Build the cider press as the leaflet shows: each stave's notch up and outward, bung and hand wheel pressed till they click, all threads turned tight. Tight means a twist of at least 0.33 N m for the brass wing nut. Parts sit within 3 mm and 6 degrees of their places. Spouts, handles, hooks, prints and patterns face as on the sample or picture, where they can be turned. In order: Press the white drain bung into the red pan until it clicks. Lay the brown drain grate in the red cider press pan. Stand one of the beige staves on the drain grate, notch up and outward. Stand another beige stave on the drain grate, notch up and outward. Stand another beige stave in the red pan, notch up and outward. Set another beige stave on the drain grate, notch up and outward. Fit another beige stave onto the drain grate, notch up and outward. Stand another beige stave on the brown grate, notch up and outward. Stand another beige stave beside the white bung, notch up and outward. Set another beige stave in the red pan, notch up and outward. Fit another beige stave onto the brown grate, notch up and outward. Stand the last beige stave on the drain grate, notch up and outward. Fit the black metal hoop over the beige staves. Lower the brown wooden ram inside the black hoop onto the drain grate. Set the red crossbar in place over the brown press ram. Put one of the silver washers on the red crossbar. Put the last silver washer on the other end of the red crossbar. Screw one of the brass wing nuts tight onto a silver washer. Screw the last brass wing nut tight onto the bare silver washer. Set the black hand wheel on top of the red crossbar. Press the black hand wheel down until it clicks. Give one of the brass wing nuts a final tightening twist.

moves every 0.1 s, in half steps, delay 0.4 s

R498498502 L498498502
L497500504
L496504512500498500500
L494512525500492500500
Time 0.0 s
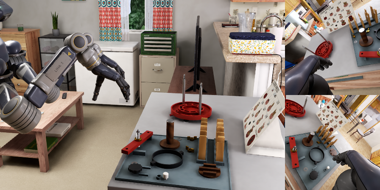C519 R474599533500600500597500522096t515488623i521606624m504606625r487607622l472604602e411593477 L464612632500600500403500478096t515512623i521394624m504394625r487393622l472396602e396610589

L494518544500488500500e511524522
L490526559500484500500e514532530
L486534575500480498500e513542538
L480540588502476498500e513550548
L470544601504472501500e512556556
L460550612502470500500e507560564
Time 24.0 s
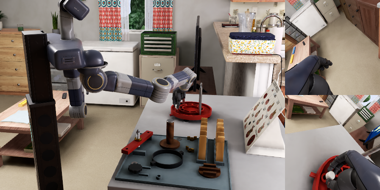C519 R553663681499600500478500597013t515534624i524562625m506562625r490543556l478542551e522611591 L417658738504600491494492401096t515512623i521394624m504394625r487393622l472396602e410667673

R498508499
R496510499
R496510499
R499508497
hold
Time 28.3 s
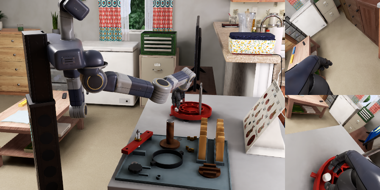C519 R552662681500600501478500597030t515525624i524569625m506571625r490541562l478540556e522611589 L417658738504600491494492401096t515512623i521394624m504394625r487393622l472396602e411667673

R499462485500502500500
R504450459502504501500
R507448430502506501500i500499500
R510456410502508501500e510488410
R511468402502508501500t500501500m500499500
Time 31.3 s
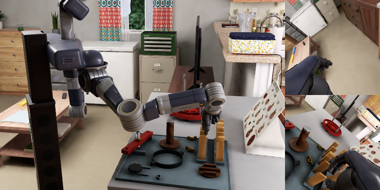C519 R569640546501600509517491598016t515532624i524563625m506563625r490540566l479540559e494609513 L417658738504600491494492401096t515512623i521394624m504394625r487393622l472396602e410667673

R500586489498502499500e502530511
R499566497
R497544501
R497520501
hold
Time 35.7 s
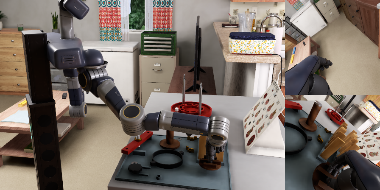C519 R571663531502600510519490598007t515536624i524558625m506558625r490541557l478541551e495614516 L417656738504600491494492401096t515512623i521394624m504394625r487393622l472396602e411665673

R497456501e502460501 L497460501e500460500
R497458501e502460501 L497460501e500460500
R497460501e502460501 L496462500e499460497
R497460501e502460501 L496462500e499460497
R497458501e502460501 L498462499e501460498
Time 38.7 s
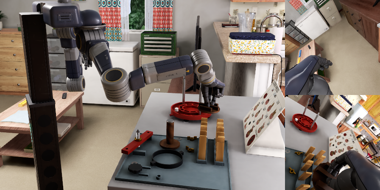C519 R570612551506600507560491580007t515536624i524558625m506558625r490543556l478542551e481580509 L417618738504600491494492401096t515512623i521394624m504394625r487393622l472396602e410627673

R493494583500538500500e541492517
R493494583502538501500
R494494581500538500500
R494492579501536498500
R495492573501534498500
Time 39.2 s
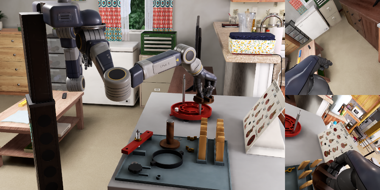C519 R569611574507600504584491554007t515536624i524558625m506558625r490543556l478542551e484579510 L417618738504600491494492401096t515512623i521394624m504394625r487393622l472396602e410627672

R495494554500528500500e552496545
R495496537500518500500e535494532
R496498516e517496517 L496498499
R497498503502502501500
hold
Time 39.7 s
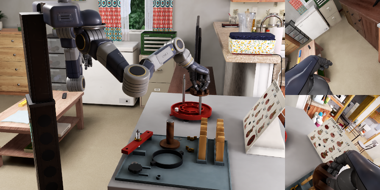C519 R568610594509600502596491526007t515536624i524558625m506558625r490543556l478542551e499579521 L417618738504600491494492401096t515512623i521394624m504394625r487393622l472396602e410627672

R498498499
B500501501
B506507507
B515519519
R500498506498500499500 B524532531
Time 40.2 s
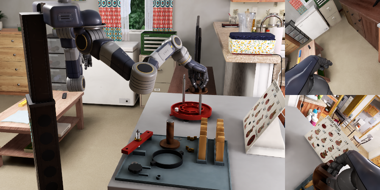C519 R567609600509600502599491515007t515536624i524558625m506558625r490543556l478542551e504579525 L417618738504600491494492401096t515512623i521394624m504394625r487393622l472396602e410627673

B529538537
B529537535
R498500504 B523529528
B513517516
B507507509
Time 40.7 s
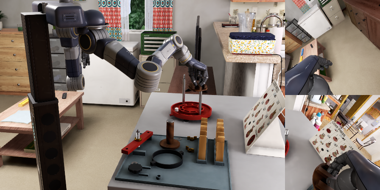C519 R569609615509600503598491520007t515536624i524558625m506558625r490543556l478542551e511579540 L412617745504600492499493400096t515512623i521394624m504394625r487393622l472396602e409627682

B511510513
B522520524
B531530533
B534533536
B531530532
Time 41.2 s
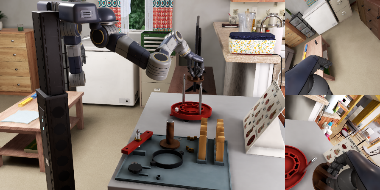C519 R572609650509600502595491529007t515536624i524558625m506558625r490543556l478542551e519579565 L403618765505600492508491401096t515512623i521394624m504394625r487393622l472396602e406627698

B522520522
R497494473503502499500
R496494468
hold
hold
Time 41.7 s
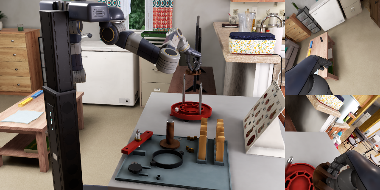C519 R574610689508600502591492540007t515536624i524558625m506558625r490543556l478542551e532579598 L394619784506599492519491402096t515512623i521394624m504394625r487393622l472396602e404627717

R502502518
hold
hold
hold
hold
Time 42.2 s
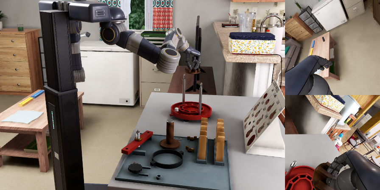C519 R573609688508600505591490540007t515536624i524558625m506558625r490543556l478542551e532579601 L392617781506600494521492402096t515512623i521394624m504394625r487393622l472396602e403627719

hold
R500518500
R499542504
R497568500
R498586496e476540495
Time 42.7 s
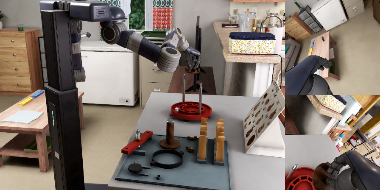C519 R574609691508600504591491540007t515536624i524558625m506558625r490543556l478542551e533579602 L392618784506600493521492403096t515512623i521394624m504394625r487393622l472396602e403627719

R498598496e474542496
R499602494e473542500
R498602496
R500600497500502500500
R498596499e475540511
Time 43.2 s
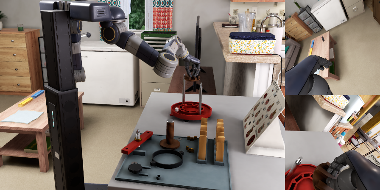C519 R574621691508600503591491540007t515536624i524558625m506558625r490543556l478542551e529586601 L392618784506600493521492403096t515512623i521394624m504394625r487393622l472396602e403627719

R498588499e477532511
R498566499e483524510
R497544498e490516507
R498520499
R498504499
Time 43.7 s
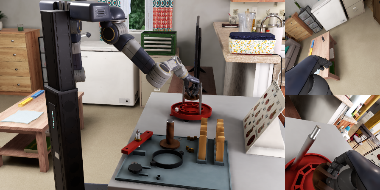C519 R574651690508600503592492539007t515536624i524558625m506558625r490543556l478542551e521598603 L392618784506600493521492403096t515512623i521394624m504394625r487393622l472396602e403627719

hold
hold
R498502499500502500500
R498504499500504500500
R498508499
R498510499
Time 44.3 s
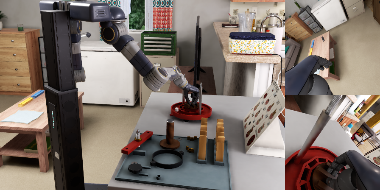C519 R574662690508600503592491539007t515536624i524558625m506558625r490543556l478542551e518601604 L392618784506600493521492403096t515512623i521394624m504394625r487393622l472396602e403627719

R498512499
R498512499
hold
R497500500
hold
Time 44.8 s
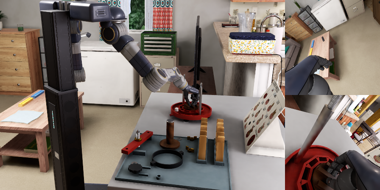C519 R574664690508600503592491538007t515536624i524558625m506558625r490543556l478542551e518603605 L392618784506600493521492403096t515512623i521394624m504394625r487393622l472396602e403627719

hold
hold
hold
R500500500
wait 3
R498504499
R498510499501498498500t500511497i499494498m500494498
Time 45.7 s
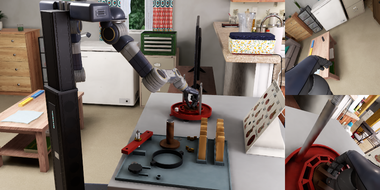C519 R574666690508600503592491538007t515536624i524558625m506558625r490543556l478542551e517603606 L392618784506600493521492403096t515512623i521394624m504394625r487393622l472396602e403627719

R498510499t500504499i500498499m500498499
Rt500499500i500501500m500501500
R498500499t500498500i500502500m500502500
Rt500497500i500503500m500503500
Rt500497500i500503500m500504500
hold
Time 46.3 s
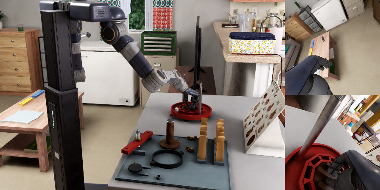C519 R575668690509600504592491539007t515536625i524558625m506558626r490543556l478542551e517604606 L392618784506600493521492403096t515512623i521394624m504394625r487393622l472396602e403627719

Rt500496500i500501500m500504500
Rm500505501
R498496499t500495500i500499500
R498482499
R500460497t501495501m500504502
R500434497t501498500m500501500r500499501l500499501e521472488
R498414496t500501500i500501500m500499499r500497503l500499504
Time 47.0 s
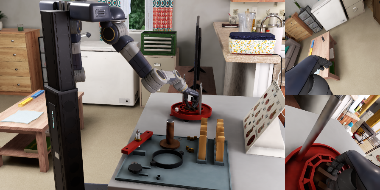C519 R575668690509600504592491538013t515534624i524562625m506561624r490543556l478542551e517604606 L392618784506600493521492403096t515512623i521394624m504394625r487393622l472396602e403627719

R499402492499498502500m500498499r500498506l500499503
R498400482499496502500l501499506e521454474
R498404464500490500500t500501500r500500503e513448458
R498414447499486502500r500500502e499448443
R499430430499482502500r500500502l500500502e483448431
